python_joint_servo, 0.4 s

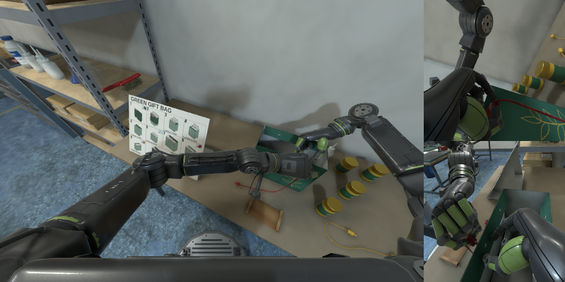R joints 42 61 -35 76 119 -102 -38, 380 -339 972, -59 28 -76, 44 90 0, 15, tips 15 26 124, 15 68 126, 6 44 74, -10 40 66, -21 40 60. L joints 56 -4 -85 88 59 -17 -40, 340 -322 964, 37 -68 -64, 47 72 -50, 3, tips 18 -33 107, 19 -58 108, 7 -45 62, -10 -43 56, -22 -42 51. Torso joints 447. Base. Head 0 50. Camera 100 -4 1412, 64 0 -77, 0 -100 0
right.servo_j([0.735, 1.058, -0.604, 1.329, 2.080, -1.782, -0.659])
right.gripper.move(0.015)
right.move_thumb(0.015, 0.026, 0.124)
right.move_index(0.015, 0.068, 0.126)
right.move_middle(0.006, 0.044, 0.074)
right.move_ring(-0.010, 0.040, 0.066)
right.move_little(-0.021, 0.040, 0.060)
left.servo_j([0.984, -0.063, -1.486, 1.534, 1.036, -0.289, -0.702])
left.gripper.move(0.003)
left.move_thumb(0.018, -0.033, 0.107)
left.move_index(0.019, -0.058, 0.108)
left.move_middle(0.007, -0.045, 0.062)
left.move_ring(-0.010, -0.043, 0.056)
left.move_little(-0.022, -0.042, 0.051)
torso.move(0.447)
base.move(0.000, 0.000, 0.000)
head.move(-0.001, 0.871)

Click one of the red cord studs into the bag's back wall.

right.servo_j([0.725, 1.064, -0.602, 1.342, 2.083, -1.775, -0.657])
right.move_thumb(0.015, 0.026, 0.125)
right.move_index(0.015, 0.068, 0.125)
left.servo_j([0.997, -0.071, -1.493, 1.504, 1.041, -0.266, -0.699])
left.gripper.move(0.000)
left.move_thumb(0.018, -0.040, 0.103)
left.move_index(0.020, -0.050, 0.103)
left.move_middle(0.007, -0.044, 0.063)
head.move(0.000, 0.871)
